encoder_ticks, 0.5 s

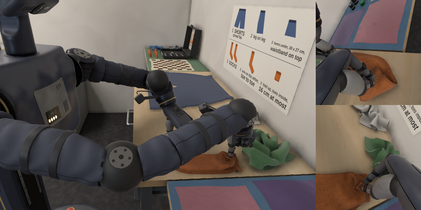R joints 79 -2 -65 46 79 -66 -25, 661 100 191, 0 0 -100, 40 91 0, 0, tips 14 39 125, 16 53 126, 6 45 63, -10 43 56, -22 42 51. L joints 64 41 -60 124 54 -83 42, 478 83 198, 0 0 -100, -86 51 0, 0, tips 15 -40 124, 21 -47 125, 5 -51 125, -12 -47 122, -28 -49 110. Torso joints 602. Base. Camera 511 -482 624, -16 88 -45, 98 19 4
2951,2028,1309,2569,2951,1297,1761,0,14,39,125,16,53,126,6,45,63,-10,43,56,-22,42,51,2771,2515,1366,3464,2664,1099,2531,0,15,-40,124,21,-47,125,5,-51,125,-12,-47,122,-28,-49,110,602,0,0,2048

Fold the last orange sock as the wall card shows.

2950,2028,1308,2570,2951,1297,1761,0,19,72,110,23,20,109,6,45,64,-10,43,56,-21,41,51,2782,2496,1366,3450,2654,1078,2556,0,19,-68,111,19,-32,118,5,-43,121,-12,-47,122,-28,-49,110,602,0,0,2048
